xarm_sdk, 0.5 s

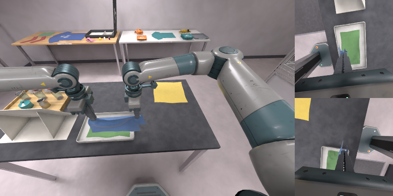R 476 35 200, 0 0 -100, -100 -2 0, 3. L 473 264 200, 0 0 -100, 100 1 0, 3. Base. Camera 137 -2 679, 70 -4 -71, -5 -100 0
right.set_servo_cartesian([476.4, 34.9, 200.1, 179.7, -0.2, -89.1])
right.set_gripper_position(20)
left.set_servo_cartesian([473.3, 263.9, 200.2, 179.8, 0.2, 90.8])
left.set_gripper_position(20)
base.move(0.0, 0.0, 0.0)

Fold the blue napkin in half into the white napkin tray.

right.set_servo_cartesian([458.5, 122.0, 193.1, 179.8, 0.1, -89.1])
right.set_gripper_position(26)
left.set_servo_cartesian([455.8, 351.1, 192.4, 179.8, -0.1, 90.8])
left.set_gripper_position(25)
base.move(-0.2, 0.0, 0.0)
